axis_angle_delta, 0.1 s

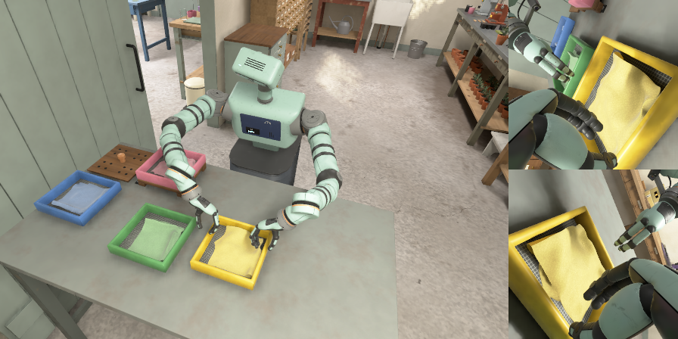R 709 -3 93, 31 0 -95, 0 100 0, 27, tips 13 19 104, 18 60 106, 3 59 106. L 710 194 94, 31 0 -95, 0 100 0, 27, tips 13 -20 104, 18 -59 105, 4 -59 106. Base. Camera 1266 315 858, -74 -22 -63, -32 95 4

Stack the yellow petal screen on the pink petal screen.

right position: -0.1 -0.2 -1.6; gripper: 2.8; thumb: 0.0 0.0 0.0; index: 0.0 0.0 0.0; middle: 0.0 0.0 0.0
left position: -0.1 -0.2 -1.6; gripper: 2.7; thumb: 0.0 0.0 0.0; index: -0.1 0.0 0.0; middle: -0.1 0.0 0.0
base: 0.0 0.0 0.0
